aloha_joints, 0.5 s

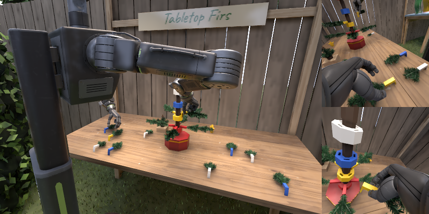R joints 81 52 -103 120 37 -57 98, 497 -123 253, 0 30 -95, 99 -10 -3, 7, tips 12 27 105, 20 46 106, 5 47 105, -8 34 48, -18 34 44. L joints 45 74 -97 85 144 -50 -82, 289 339 79, -45 -24 -86, -50 87 2, 45, tips 12 -11 105, 20 -68 106, 5 -68 105, -8 -34 56, -18 -33 50. Torso joints 780. Base. Camera -161 -702 541, 61 73 -29, 77 -64 0
[0.784, 1.289, -1.692, 1.481, 2.510, -0.873, -1.425, 0.56, 0.012, -0.011, 0.105, 0.020, -0.068, 0.106, 0.005, -0.068, 0.105, -0.008, -0.034, 0.056, -0.018, -0.033, 0.050, 1.411, 0.910, -1.793, 2.100, 0.648, -0.986, 1.717, 0.09, 0.012, 0.027, 0.105, 0.020, 0.046, 0.106, 0.005, 0.047, 0.105, -0.008, 0.034, 0.048, -0.018, 0.034, 0.044, 0.780, 0.000, 0.000, 0.000]

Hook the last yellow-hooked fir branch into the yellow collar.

[0.783, 1.288, -1.692, 1.482, 2.511, -0.872, -1.427, 0.56, 0.013, -0.010, 0.105, 0.020, -0.068, 0.106, 0.005, -0.068, 0.105, -0.008, -0.034, 0.056, -0.018, -0.033, 0.049, 1.399, 0.707, -1.799, 1.982, 0.579, -1.160, 1.937, 0.00, 0.015, 0.043, 0.099, 0.018, 0.036, 0.103, 0.004, 0.040, 0.101, -0.008, 0.035, 0.047, -0.018, 0.034, 0.044, 0.780, 0.000, 0.000, 0.000]
